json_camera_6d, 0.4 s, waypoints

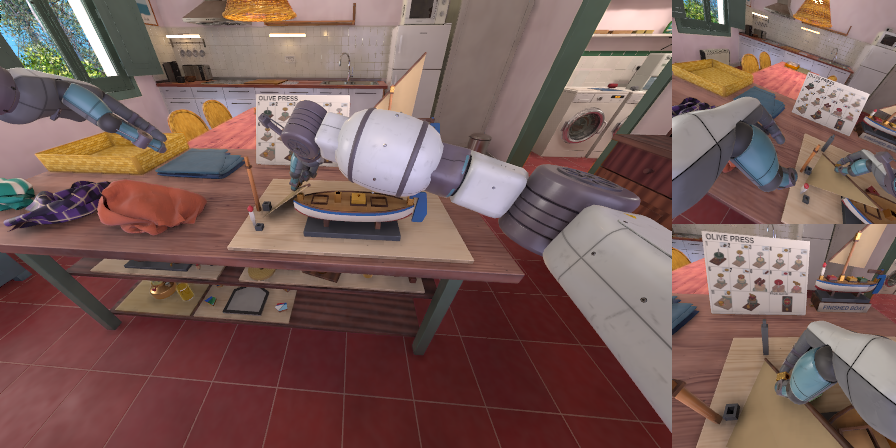R -117 -124 687, -40 62 67, 42 -53 74, 1, tips 22 43 153, 24 76 155, 9 54 93. L -354 -166 437, 62 34 71, 51 51 -69, 31, tips 22 -23 153, 22 -93 154, 8 -54 93. Base. Camera 411, 0 -80 -61
{"right": {"position": [-0.117, -0.124, 0.687], "rotation": [-0.811, -0.583, 0.049, 0.422, -0.526, 0.738], "gripper": 0.001, "thumb": [0.022, 0.043, 0.153], "index": [0.024, 0.076, 0.155], "middle": [0.009, 0.054, 0.093]}, "left": {"position": [-0.354, -0.166, 0.437], "rotation": [0.599, -0.788, -0.141, 0.512, 0.513, -0.689], "gripper": 0.031, "thumb": [0.022, -0.023, 0.153], "index": [0.022, -0.093, 0.154], "middle": [0.008, -0.054, 0.093]}, "base": [0.000, 0.000, 0.000]}

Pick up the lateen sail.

{"right": {"position": [-0.117, -0.126, 0.686], "rotation": [-0.811, -0.582, 0.049, 0.422, -0.526, 0.738], "gripper": 0.000, "thumb": [0.022, 0.051, 0.151], "index": [0.025, 0.069, 0.153], "middle": [0.009, 0.054, 0.086]}, "left": {"position": [-0.354, -0.166, 0.437], "rotation": [0.599, -0.788, -0.141, 0.512, 0.512, -0.689], "gripper": 0.031, "thumb": [0.022, -0.023, 0.153], "index": [0.022, -0.093, 0.154], "middle": [0.008, -0.054, 0.093]}, "base": [0.000, 0.000, 0.000]}
